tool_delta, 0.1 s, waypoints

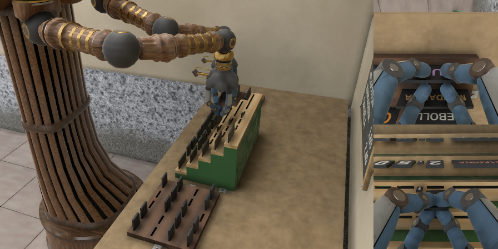R 124 697 1279, -2 100 -1, 92 2 39, 6, tips 0 -13 177, 12 -2 176, -1 13 176, -13 1 177. L 187 820 1753, 6 100 -3, -40 5 91, 28, tips 0 24 179, 24 0 179, 0 -24 179, -24 0 179. Base. Camera 880, -1 51 86, 100 1 0

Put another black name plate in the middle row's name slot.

R499501515498500499494t500515490i479509486m505477484r525490482 L501500500500500500501t500501500i501500500m500500500r499500499 B500500500
